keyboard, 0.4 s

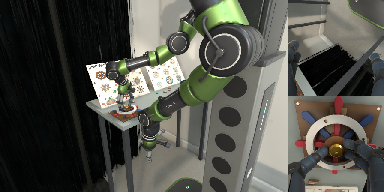R -119 380 857, 0 100 0, -65 0 -76, 28, tips 0 -23 145, 12 22 146, -12 23 147. L 36 487 631, 22 72 66, -41 68 -61, 126, tips 0 75 145, 12 -74 147, -12 -74 147. Base. Camera 1225, -1 35 94, 100 4 0

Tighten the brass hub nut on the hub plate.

R> x7 thumb 0 5 1 index 0 -5 0 middle 0 2 2
